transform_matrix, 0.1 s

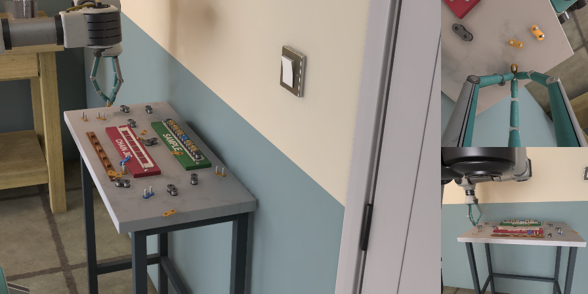R 532 99 46, 0 1 -100, -36 93 1, 2, tips 0 -7 199, 7 4 200, -7 4 199. Base. Camera 13 -1834 756, 39 83 -40, 91 -41 3
matrix: -0.934 -0.358 -0.001 0.532 -0.358 0.934 0.009 0.099 -0.002 0.008 -1.000 0.046; gripper: 0.002; thumb: 0.000 -0.007 0.199; index: 0.007 0.004 0.200; middle: -0.007 0.004 0.199
base: 0.000 0.000 0.000

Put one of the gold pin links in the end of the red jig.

matrix: -0.895 -0.445 -0.003 0.528 -0.445 0.895 0.010 0.041 -0.002 0.010 -1.000 0.063; gripper: 0.000; thumb: 0.000 -0.004 0.198; index: 0.001 0.000 0.197; middle: -0.001 0.000 0.197
